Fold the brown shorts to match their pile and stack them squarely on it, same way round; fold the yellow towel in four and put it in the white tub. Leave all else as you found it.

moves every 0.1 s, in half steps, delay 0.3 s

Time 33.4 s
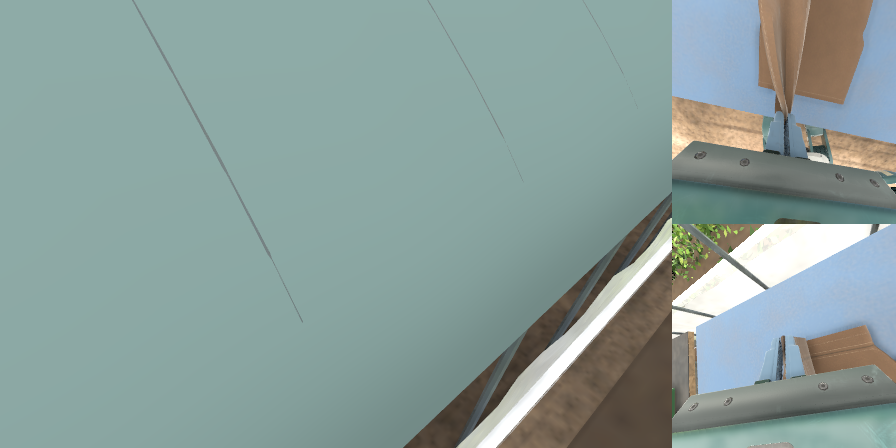C541 R608735521559576472428534440006e501697530 L528712600504600503423505436003e553665668

R506496503 L509494507
L502498502
hold
hold
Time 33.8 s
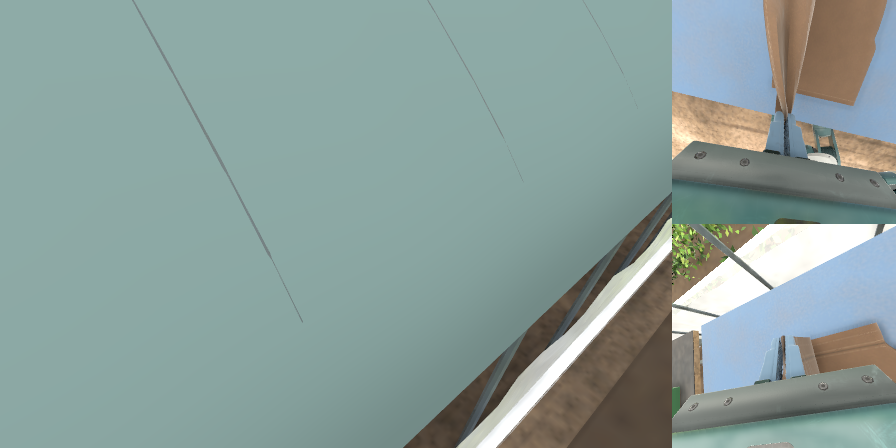C541 R611733523559576472428534440006e504697533 L532709604507600505423509437003e554664670

hold
hold
hold
hold
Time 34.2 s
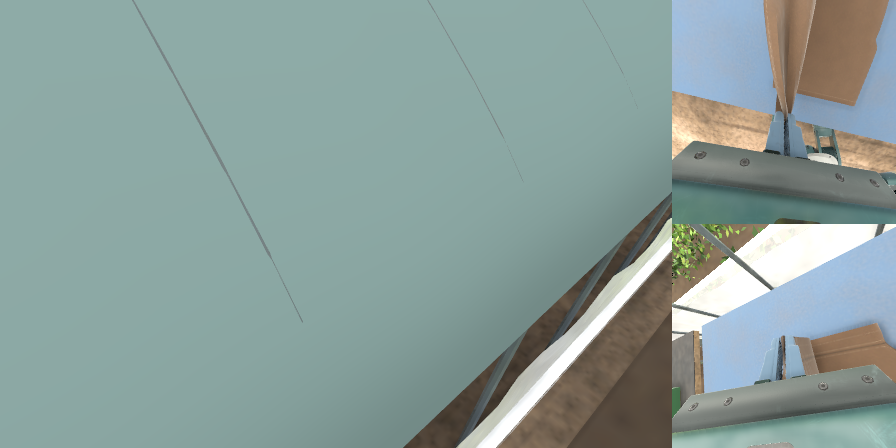C541 R611733523559576472428534440006e504697533 L532709604507600506423509437003e554664670

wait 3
R506496503 L507496507
R513492509 L516490512
R520490516 L524486519502500500500
R524488519 L529484525502500498500e501494528
R527492521 L534488528502500498500
R527496521 L532496528504498498500
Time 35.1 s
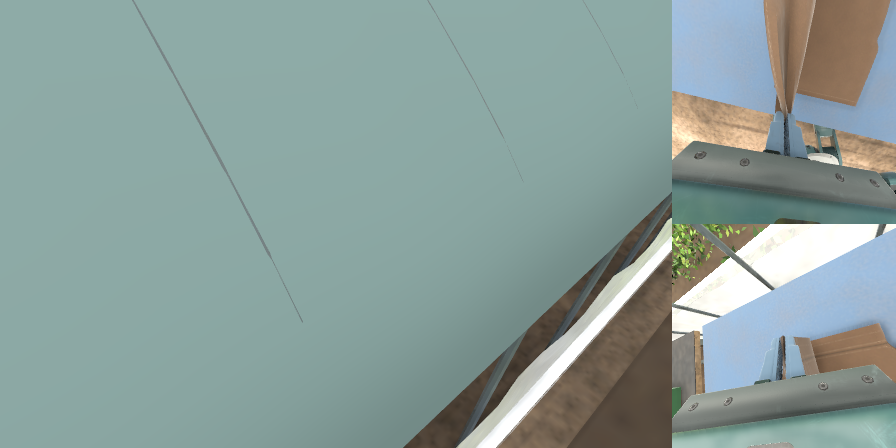C541 R613732524559576472428534440006e506697536 L535708605507600506423509437003e554664673

R518508514 L522512519504500498500
R507516505 L507526507502500498500
R493520495 L491534493
R486520488 L480532482
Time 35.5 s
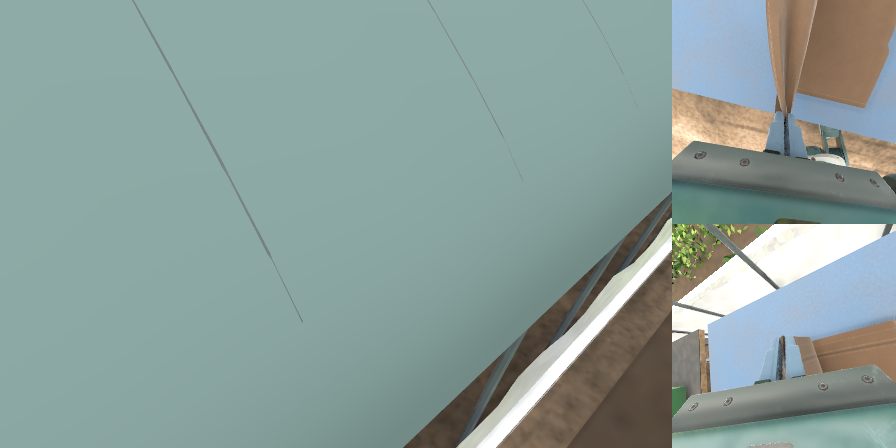C541 R618731529559576473428534440006e511697543 L541706611508599507424511436003e556665678

R482518482 L473530477
R480518482 L471528475498500502500
R480518482 L471528477
R482518484 L473526477
